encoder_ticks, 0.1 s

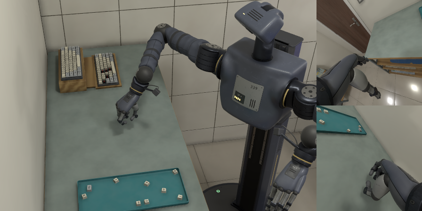R joints 107 106 -120 135 51 -56 47, 380 -405 58, 0 0 -100, 99 -13 0, 9, tips 17 30 106, 18 64 108, 6 43 74, -10 40 66, -21 39 59. L joints 78 83 -57 125 77 -80 41, 460 350 223, 0 0 -100, -100 0 0, 96, tips 15 12 123, 21 -106 124, 4 -106 125, -13 -107 122, -28 -104 102. Torso joints 679. Base. Camera 1396 694 1284, -59 -54 -61, -68 74 1
3268,3260,687,3587,2628,1405,2584,9,17,30,106,18,64,108,6,43,74,-10,40,66,-21,39,59,2937,2995,1397,3467,2919,1138,2515,96,15,12,123,21,-106,124,4,-106,125,-13,-107,122,-28,-104,102,679,0,0,2048

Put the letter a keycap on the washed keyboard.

3263,3123,667,3586,2590,1399,2701,8,17,31,106,18,63,108,6,43,74,-10,41,65,-21,39,59,2937,2995,1397,3466,2920,1139,2514,96,15,12,123,21,-106,124,4,-106,125,-13,-107,122,-28,-104,102,680,0,0,2048
